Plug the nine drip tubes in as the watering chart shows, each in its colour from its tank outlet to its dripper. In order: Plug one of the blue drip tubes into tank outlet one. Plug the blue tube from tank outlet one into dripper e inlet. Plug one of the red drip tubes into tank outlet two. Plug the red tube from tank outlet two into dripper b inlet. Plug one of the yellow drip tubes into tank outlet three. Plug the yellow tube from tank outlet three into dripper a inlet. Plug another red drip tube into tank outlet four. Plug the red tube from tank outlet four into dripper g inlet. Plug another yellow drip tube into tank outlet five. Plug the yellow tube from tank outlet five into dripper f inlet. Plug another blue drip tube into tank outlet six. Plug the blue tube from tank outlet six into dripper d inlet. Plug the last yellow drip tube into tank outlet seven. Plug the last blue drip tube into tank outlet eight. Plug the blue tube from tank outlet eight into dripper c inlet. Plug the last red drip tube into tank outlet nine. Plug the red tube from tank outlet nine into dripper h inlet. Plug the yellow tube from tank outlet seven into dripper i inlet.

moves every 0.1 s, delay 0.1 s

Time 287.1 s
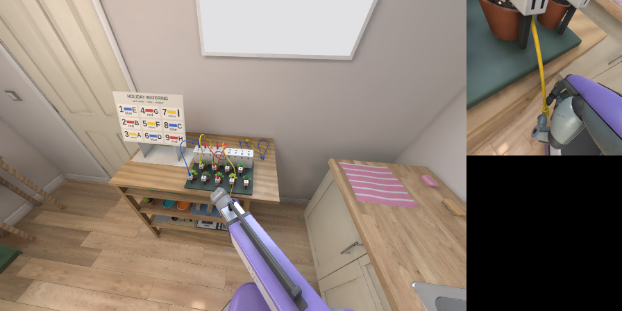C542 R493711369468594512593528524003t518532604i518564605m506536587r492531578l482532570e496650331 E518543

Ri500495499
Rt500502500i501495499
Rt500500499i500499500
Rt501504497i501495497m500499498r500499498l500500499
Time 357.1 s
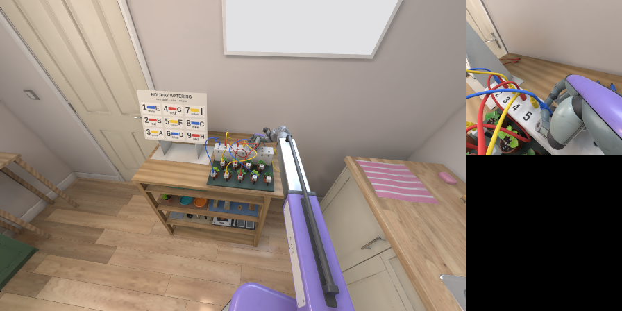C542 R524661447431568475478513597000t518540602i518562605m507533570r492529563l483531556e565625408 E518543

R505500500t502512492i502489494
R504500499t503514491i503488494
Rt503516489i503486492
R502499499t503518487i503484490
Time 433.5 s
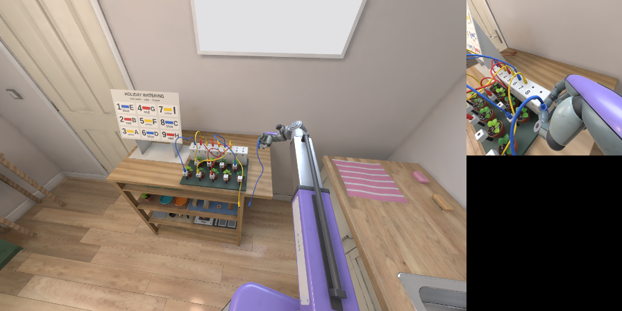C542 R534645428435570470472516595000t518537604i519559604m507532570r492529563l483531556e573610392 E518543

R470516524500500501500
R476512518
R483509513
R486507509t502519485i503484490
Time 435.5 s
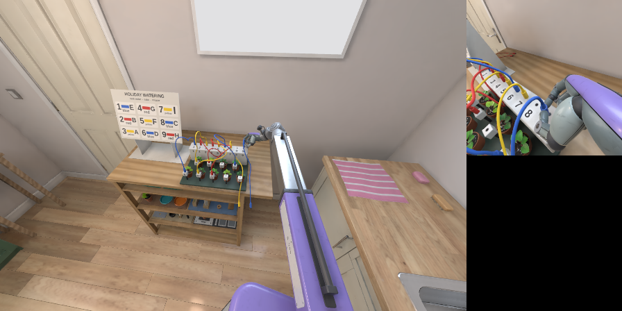C542 R516656443435569469472515595000t518537603i519560604m507532569r492529563l483531556e557620407 E518543

hold
hold
R487500504501500500500
R475502508
R472504509
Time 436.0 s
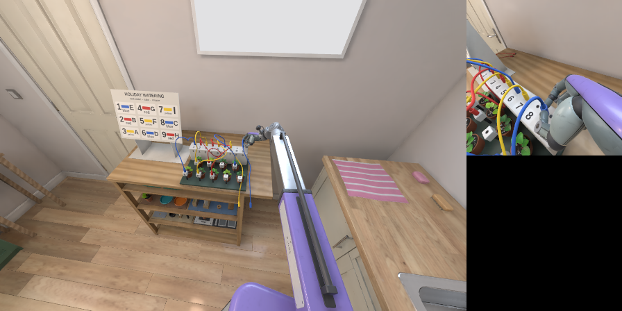C542 R511657445435570470472515595000t518537603i519560604m507532569r492529563l483531556e553620409 E518543

R478505506
R489505502
R496504500
R500503499
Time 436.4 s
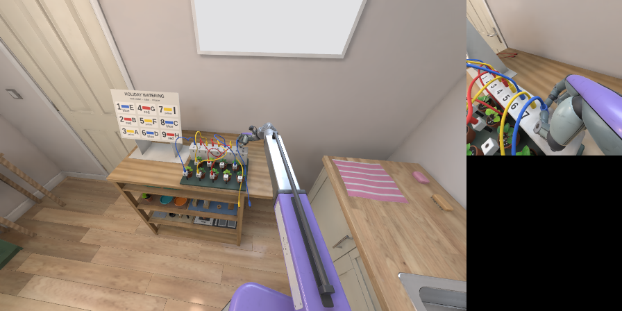C542 R505659447435570470472515595000t518537603i519560604m507532569r492529563l483531556e548622410 E518543

R501502499
R501502498
R501501499t501509494m500501501l501500501
hold
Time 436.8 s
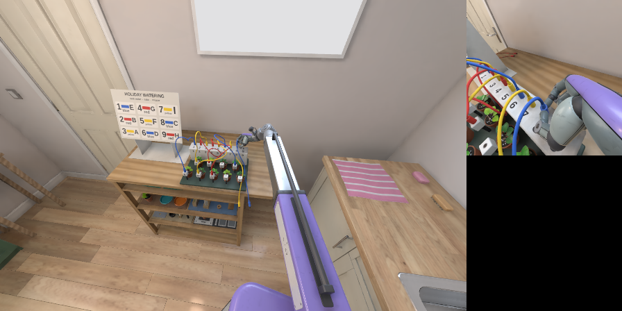C542 R505661447435570470472514595000t518537603i519560604m507532569r492529563l483531556e548624410 E518543

R500500498t501512493i502490494
R500500498t502514491i503488492
Rt502516489i503486491
Rt503518488i503484490
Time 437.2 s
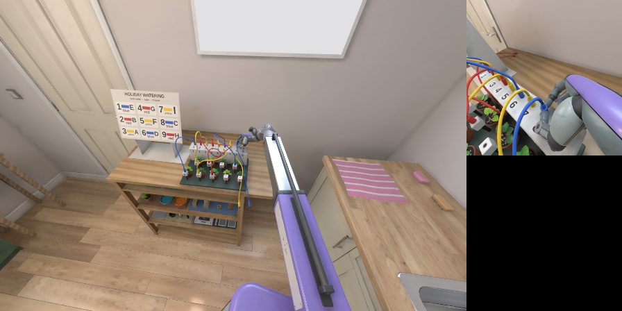C542 R505661447435570470472514595000t517537603i519559604m507533570r492529563l483531556e548624410 E518543

Rt503520486i504483488
R501500499t504524481i504479484
R501503499t505525480i505478483
R501505499t505526478i505477481
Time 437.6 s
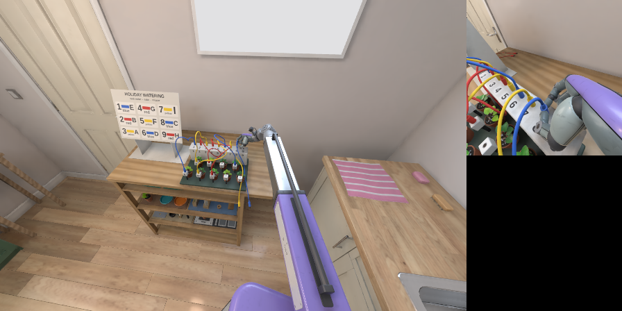C542 R505661447435570470472514595000t517537603i519559604m507533570r492529563l483531556e548624411 E518543

R501506499i505477482
R500506498
R500508498
R500510498
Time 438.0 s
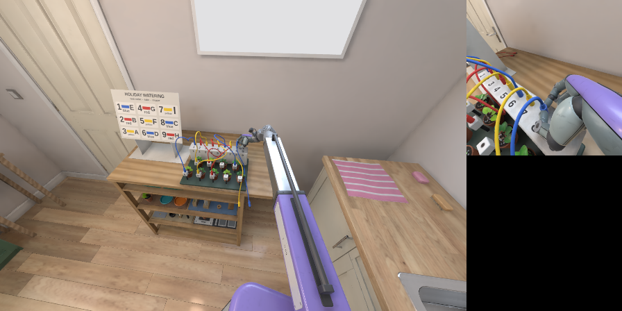C542 R505662447435570471472514595000t519538604i519559603m507533570r492529563l483531556e548626411 E518543

R500511498
R500511498t503526479i506477480
hold
R500504498t501515491i503487492l500500501
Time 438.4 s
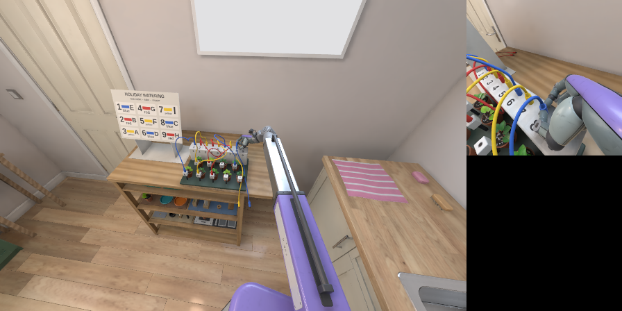C542 R505664448435570471472514595000t519537604i519558603m507533570r492529563l483531556e548627411 E518543

R500499498t500500501i500500501r500500499l500500499
R500495498t500499500i500501500r501500500l501500500
R500495498r500500501l501500500
R500493498t500499499i500501500r499500500
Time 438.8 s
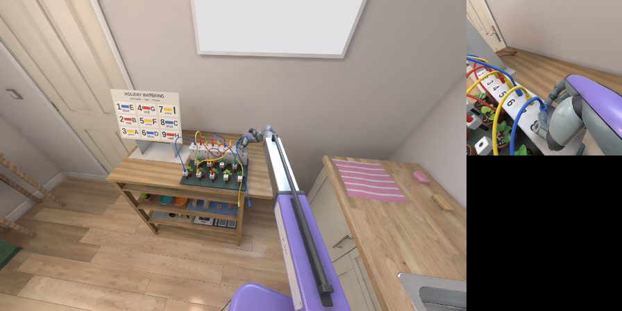C542 R505663447435570470472514595000t519536605i519560604m507533570r493529563l483531555e548626410 E518543

R500489498t501499499r499500500
R500486498t501496500i500503500
R501485498t501497500
R501487499t500498500m500500503r500500502l500500502
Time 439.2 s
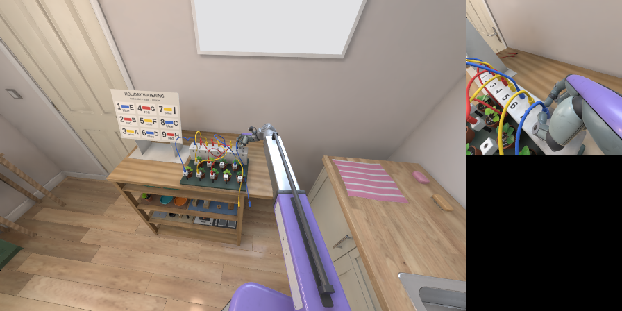C542 R505659447435570470472515595000t519533604i519563604m507533570r492529564l483531556e548623410 E518543

R501492499t499499500m500501508r500501507l499500505
Rt498500500m500502509r499501506l499500510
Ri499500501m500502509r499502509l500501507
Rt499500500m500501503r499501503l500501505
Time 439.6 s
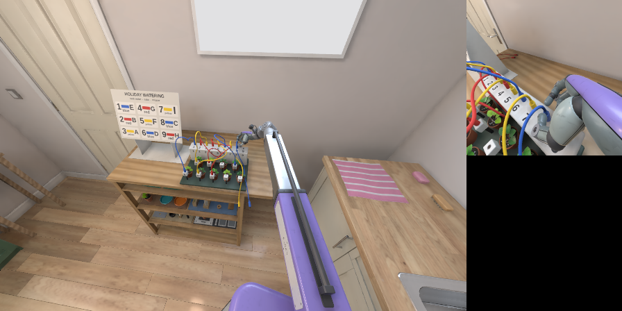C542 R505657447435570470472515595002t518532604i518564604m507534579r492530572l482531564e548620410 E518543

R502499499t499498500i499502501m500501503r500501503l500501503
R506499500t500497500m500501503r500501503
R512498502t500498500r500501504l500501502
R519496504m499501503l500500505
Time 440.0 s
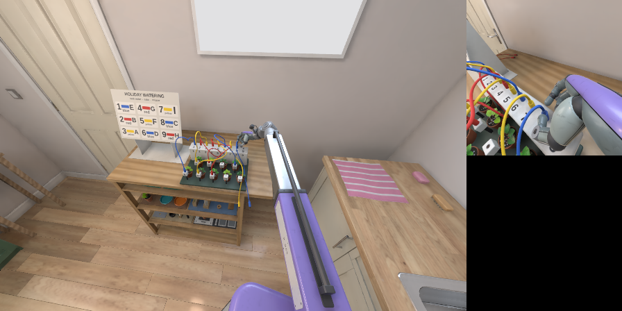C542 R506657447435570470472515595005t517530604i518566605m507535583r492531576l482532566e549621411 E518543

R524491505m499501503l500500504
R525475504
R523459500t500498500i500501500m500501502
R520452491499503498500
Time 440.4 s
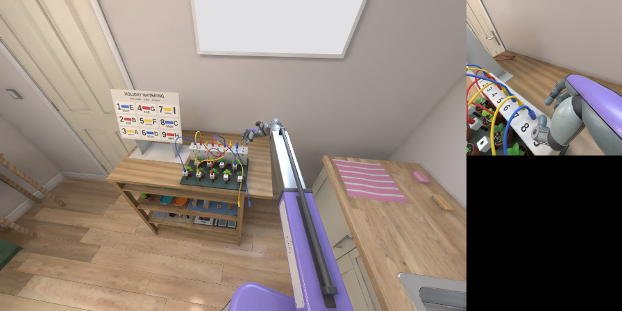C542 R516649449435570470472514595007t518529604i518566605m506536586r491532578l482532570e558613413 E518543

R518459481497507496500i500501500m500500501
R512480470495511494500
R507502463494514492500
R503516460494516491500
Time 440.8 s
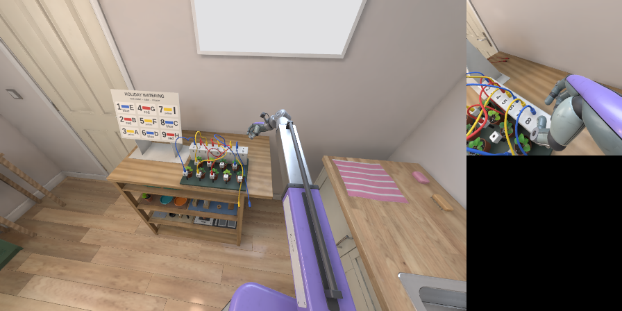C542 R521639441436572474484520597009t518528604i518567605m506536587r491532578l482532570e559603405 E518543

R503520460494517491500
R504521460494517491500
R504522460493516490500
R503521460493516490500
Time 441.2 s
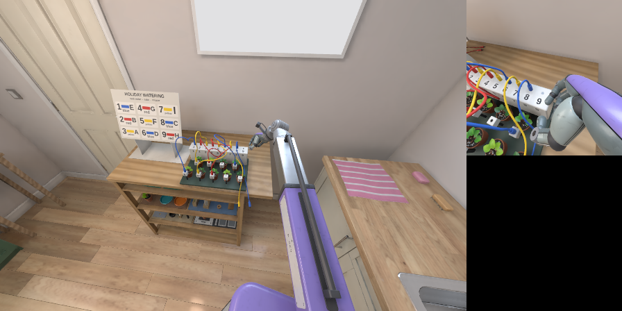C542 R522648426440578482509529595009t518528604i518567605m506536587r491532578l482532570e553605385 E518543

R503521460493516490500
R503521459493517490500
R503522460493516490500
R503522460493516490500
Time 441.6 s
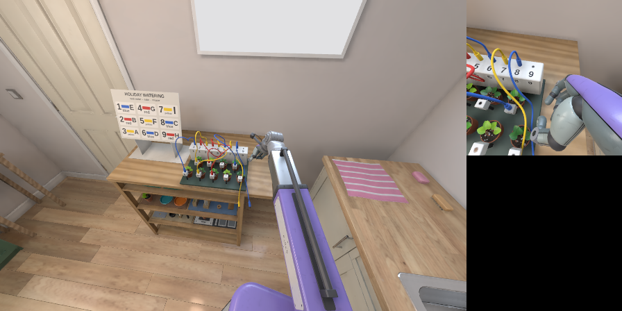C542 R524658409448585488538535586009t518528604i518567605m506536587r491532578l482532570e543610364 E518543

R503522461493516490500
R502521460493517490500
R502522460493517490500
R502522460493516491500
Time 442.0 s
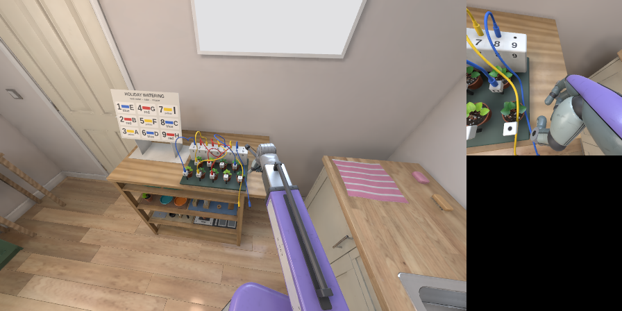C542 R525667394457590491560536571009t518528604i518567605m506536587r491532578l482532570e535615351 E518543

R503522461493516491500
R503522461493516490500
R502523461492517490500
R502523461492517490500
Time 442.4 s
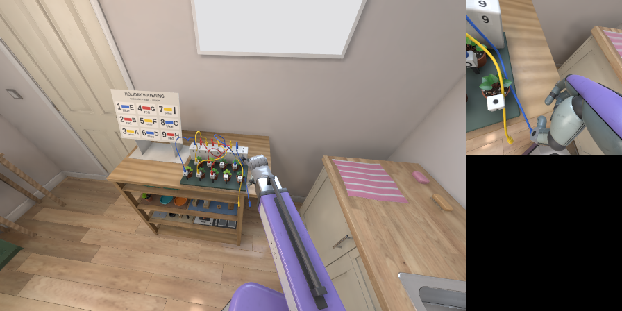C542 R526675381466594492577533555009t518528604i518567605m506536587r491532578l482532570e530619343 E518543

R502522462493517491500
R503522462493516491500
R503522462492516491500
R502519468493514492500
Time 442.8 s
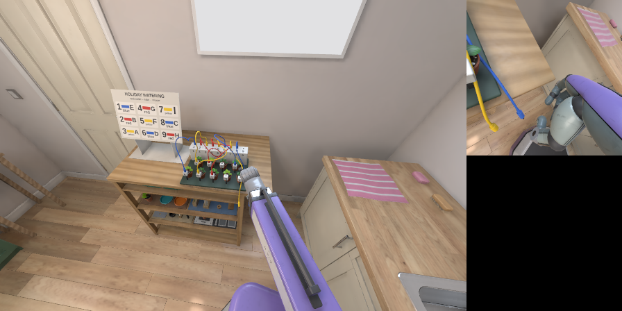C542 R527686364477597490592525530009t518528604i518567605m506536587r491532578l482532570e522628333 E518543

R501514476495510494500
R501508486497506496500
hold
hold
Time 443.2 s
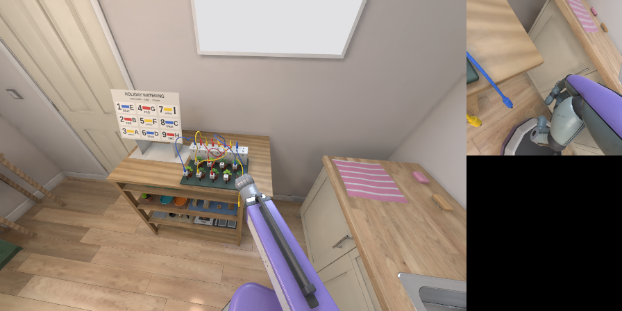C542 R528690357481598488596521519009t518528604i518567605m506536587r491532578l482532570e519632330 E518543

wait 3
R500500500
hold
R500500500
hold
hold
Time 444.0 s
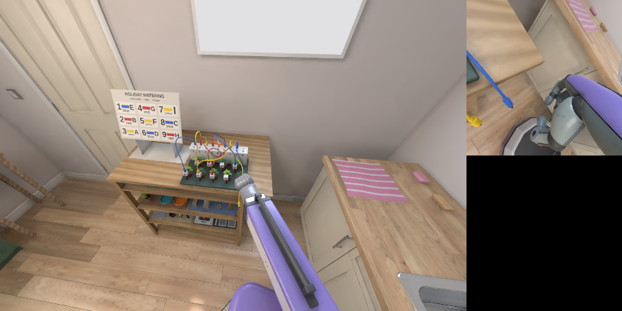C542 R528690358482597488596521519009t518528604i518567605m506536587r491532578l482532570e519632331 E518543

R497510507499500500500
R494521515499499499500
R492528520499499499500
R493527518499499499500
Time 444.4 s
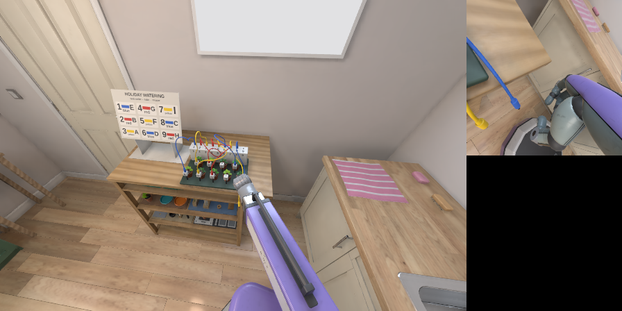C542 R525697363483598486596520520009t518528604i518567605m506536587r491532578l482532570e516638337 E518543

R496517511499500499500
hold
R501500500
hold
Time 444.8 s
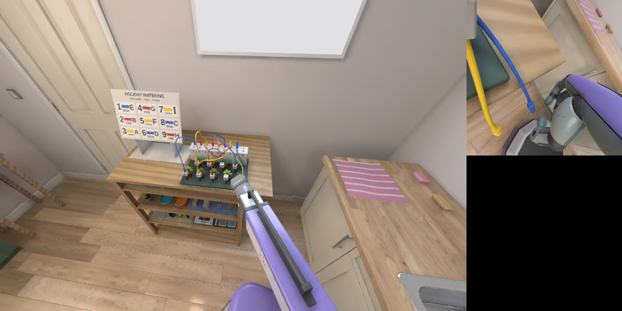C542 R524701365484598485596519520009t518528604i518567605m506536587r491532578l482532570e514642340 E518543

hold
R500500501
R499502503501500500500
R498507507
R497510510
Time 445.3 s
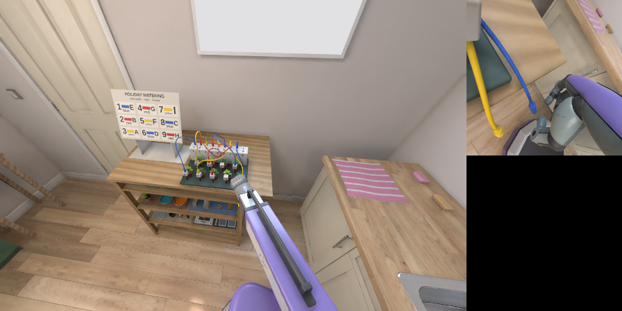C542 R524702367484598486596519520009t518528604i518567605m506536587r491532578l482532570e514642341 E518543

R497509510
R497506507
R499503503
hold
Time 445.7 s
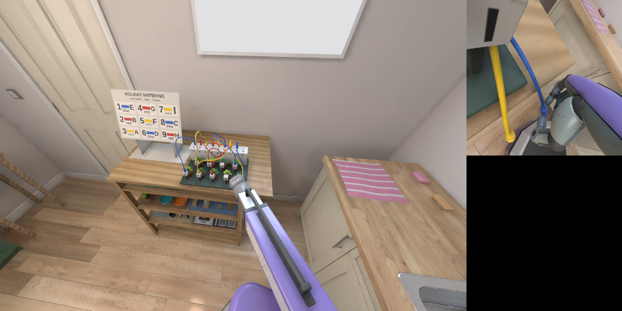C542 R522706370484598486596519520009t518528604i518567605m506536587r491532578l482532570e513646345 E518543

hold
Rt500503500i500496499
Rt500505500i501495499
Ri501495499
Rt500503500i501495499
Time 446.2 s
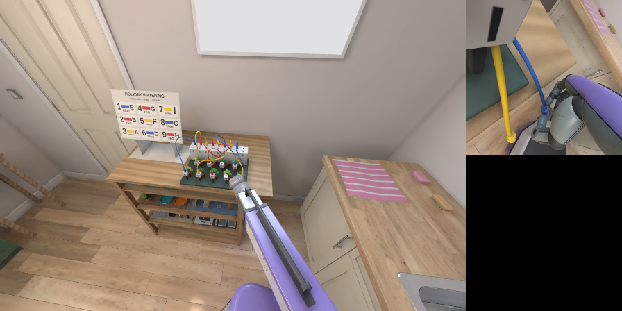C542 R523706370484598486596519520003t518532604i519563605m506536587r491532578l482532570e513646345 E518543

Rt500502500i500495499
Rt500502500i500496499
Rt500503500i501496499
Rt501503498i501496498m500500499r500499499l501500500
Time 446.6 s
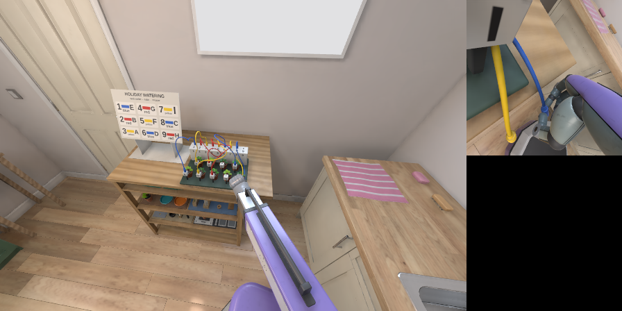C542 R523706370484598486596519520000t518533604i519559604m506536587r491532578l482532570e513646345 E518543

Rt501508495i502491495m500498496r500499496l501500497
Rt501513492i502487491l502499496
R500495496i502488492m500498496r500499496l502499496
R500489491t501514493i502486491m501498496r500499496l502499496
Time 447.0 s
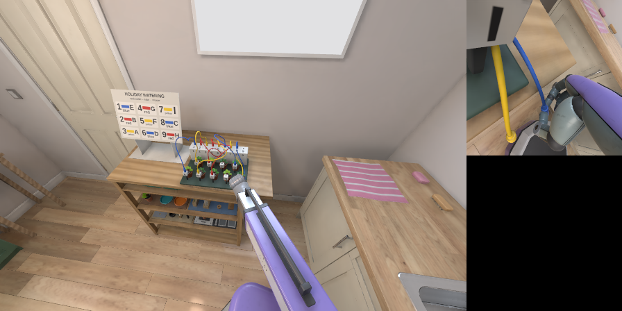C542 R522705370484598486596519520000t517536603i521558603m506534583r492531575l483531566e513645344 E518543

R502481490t502513493m501499496r500499496l501499496
R506476495m500499496r500499496l501499496
R510471501m500499496r500499496l501500496
R513465505m500499496r500499496
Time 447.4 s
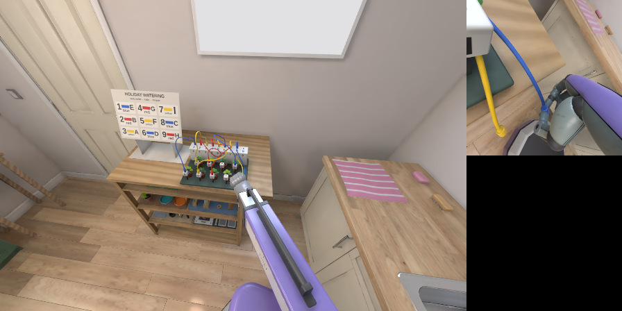C542 R524698368484598486596519520000t518536604i519558604m507533578r492530571l484530562e513640342 E518543

R513458507501500500500m500499496r500499496l500500498
R510453510502499500500m500499496r500499496l500500498
R507450512503499501500
R504449514504499501500m500500497r500500496l500501499
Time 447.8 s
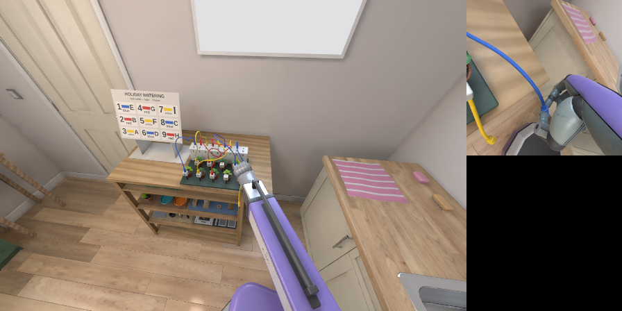C542 R528682371483598487596519521000t518536604i519558604m507532573r492528567l483530558e517628343 E518543

R499451517508499502500
R493456519512497504500
R488462520515496505500m500501498r500500498
R485468520517496506500
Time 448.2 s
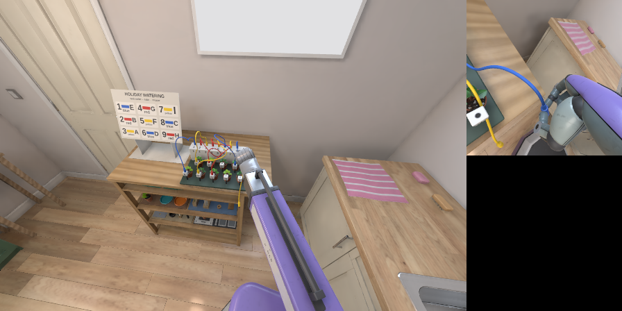C542 R527663378480598498595520526000t518536604i519558604m507532571r492528565l483531557e518612345 E518543

R486473519516497506500
R489479515513497505500
R493486510509498503500
R497493504
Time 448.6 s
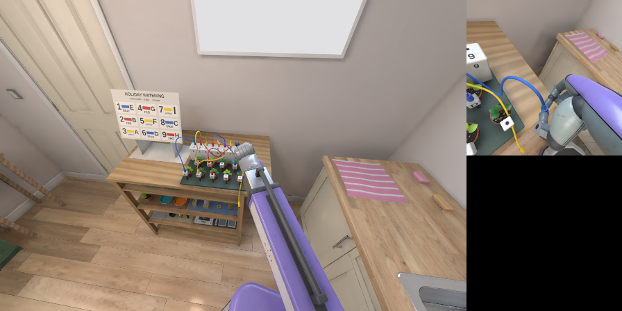C542 R521653387473595517592520534000t518536604i519558604m507533570r492528564l483531557e517604341 E518543

hold
hold
hold
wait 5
R495487501505499502500
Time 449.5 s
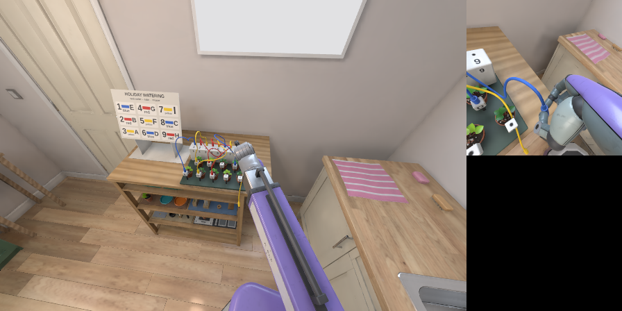C542 R520653387472594518592520534000t518536604i519558604m507533570r492528564l483531557e517604341 E518543

R488474504509498503500
R480461506514497504500
R475458508516496505500
R469467513518496506500
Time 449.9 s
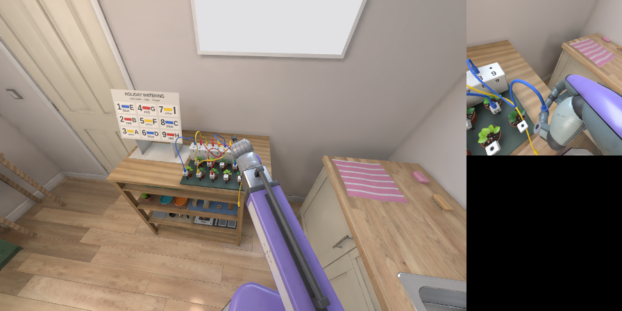C542 R513640390467589532589518541000t518536604i519558604m507533570r492528564l483531557e514597336 E518543

R465482518518496506500
R462503523516496506500
R463520526514497505500
R469535526509498503500
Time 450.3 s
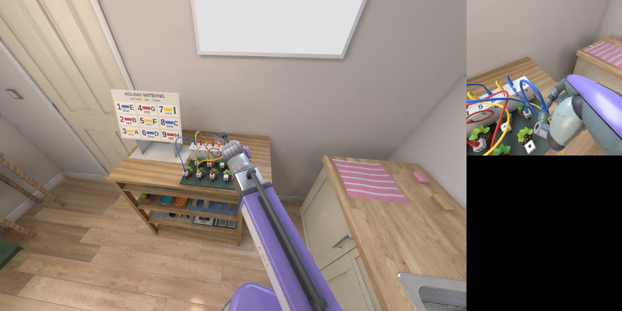C542 R500637398460579546586516548000t518536604i519558604m507533570r492528564l483531557e508598335 E518543

R476543525505499502500
R482545524
R485542522
R487534520
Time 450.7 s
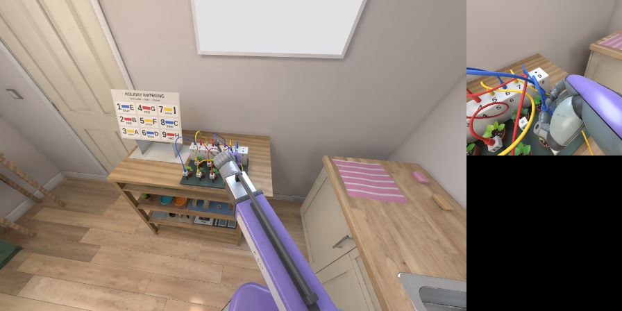C542 R491653408458575551585514550000t518536604i519558604m507533570r492528564l483531557e501613342 E518543

R489524517
R492516514
R494511510
R497506505
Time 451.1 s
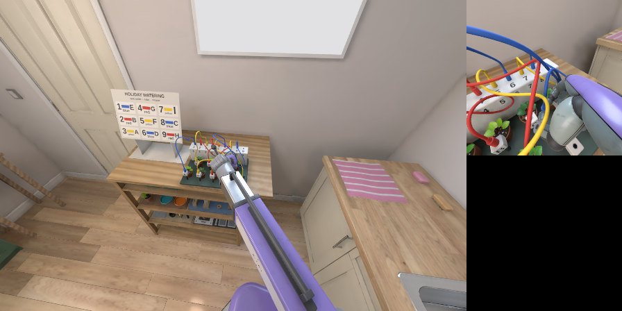C542 R486663415458575551585514550000t518536604i519558604m507533570r492528564l483531557e496623350 E518543

hold
hold
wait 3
R501498500
hold
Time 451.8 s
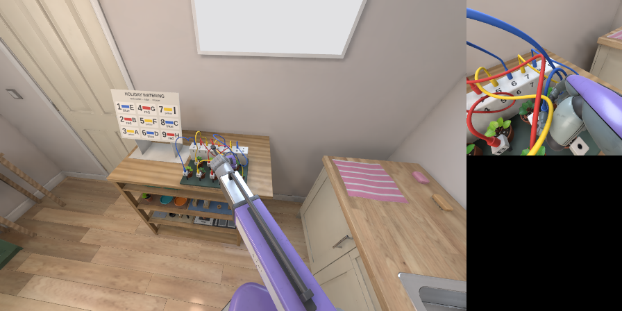C542 R486664416458575551585514550000t518536604i519558604m507533570r492528564l483531557e495624351 E518543

hold
hold
R495505507499498498500
R490510515498497497500
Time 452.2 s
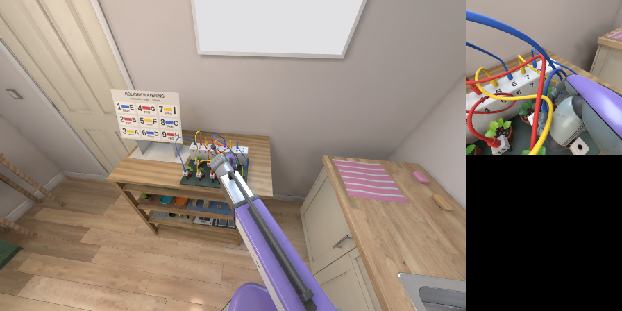C542 R486664416458575551585514550000t518536604i519558604m507533570r492528564l483531557e495624351 E518543

R489512517t501514491i503485490
R492509513
R496506506
R499504502
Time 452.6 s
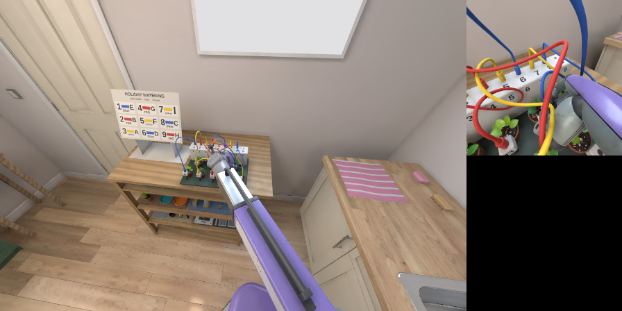C542 R482668422458577548584513552000t518536604i520558604m507533570r492528564l483531557e492627357 E518543

R501503499
R501502499
R501502499
R501503499
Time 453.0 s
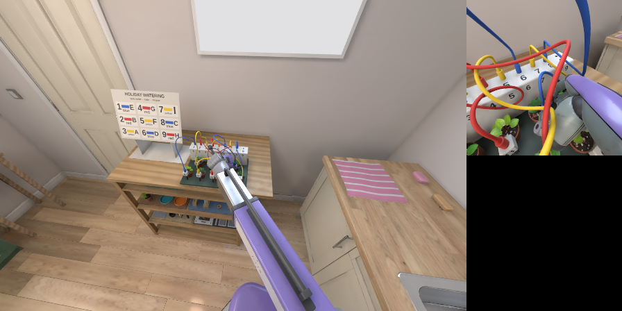C542 R481670422458577548584513552000t518536604i520558604m507533570r492528564l483531557e491628358 E518543

hold
hold
hold
R501504500t502519487i504481485
R501506500t502521486i504480484
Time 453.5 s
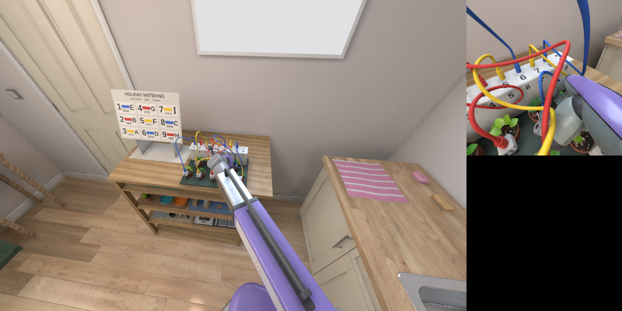C542 R481670422458577548584513552000t518536604i520558604m507533570r492528564l483531557e491629358 E518543

hold
hold
R500503500
hold
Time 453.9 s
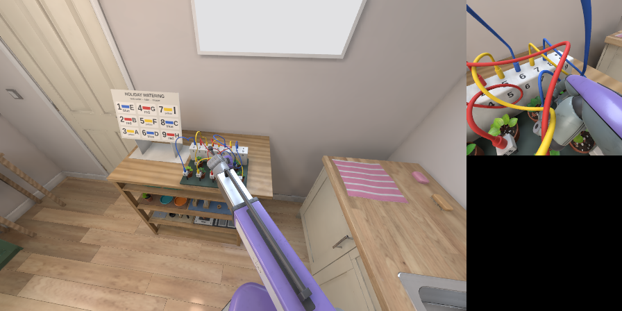C542 R481671422458577548584513552000t519536604i519557603m507533570r492528564l483531557e491629358 E518543

hold
R500505500t503525481i506477480
R500507500t503526480i506476479
R500509500
R500510500
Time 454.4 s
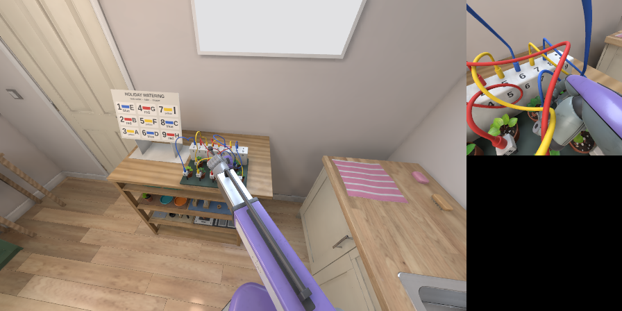C542 R481671423458577548584513552000t520536604i519557603m507533570r492528564l483531557e491630359 E518543

R499511500
R499512500
hold
R498509501t500526481i505478482
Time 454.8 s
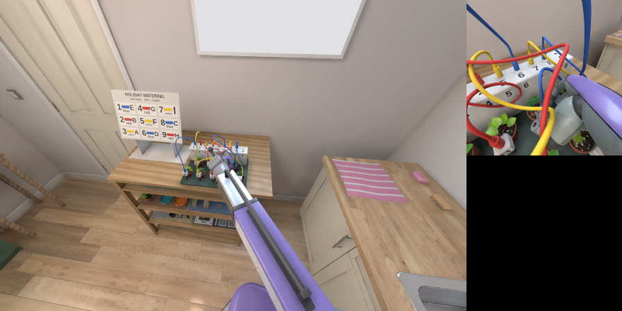C542 R482673423458577549584513552000t523536604i520556601m507533570r492528564l483531557e491631359 E518543

R498502501t499520487i504483488m500500503r499501502l500500502
R498497500t498507495i501496498m500501510r499502506l500500505
R498495501t496497500i499506503m499503514r499501507l499501512
R499495500t496495500i499507503m499503512l500501508
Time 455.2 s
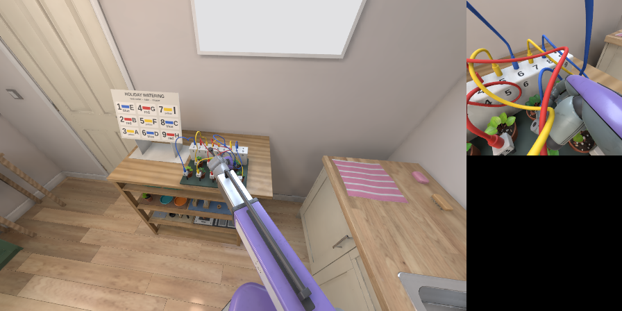C542 R482672422459577548584513552000t522536604i519558602m507533576r492530569l483531560e491630358 E518543

R500491500t495495500i498506502r500500506l500501504
R501488499m500501503l500501502
R501485499i500501500m500501502r500501503l500501502
R501485499i500499500r500502503l500501505
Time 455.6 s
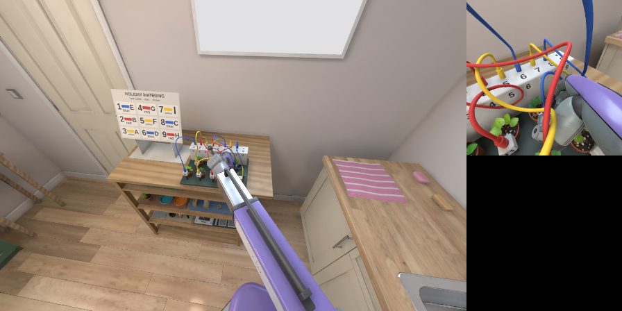C542 R481669422458577548584513552004t516531604i518565605m506536585r492530576l482532567e491627358 E518543

R501489499
hold
hold
Rt501501499
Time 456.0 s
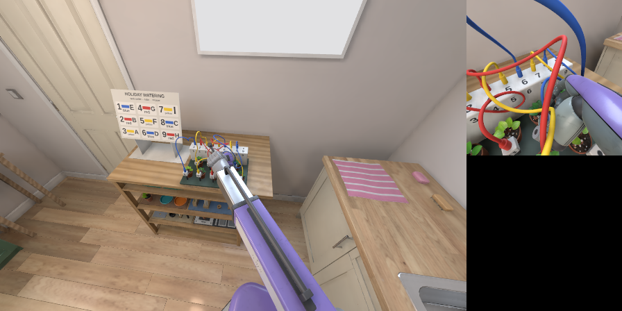C542 R481666422458577548584513552004t516531604i518564605m506536586r492532579l482532571e491625358 E518543

hold
hold
R503498495
R506498489t501500500
R510496481
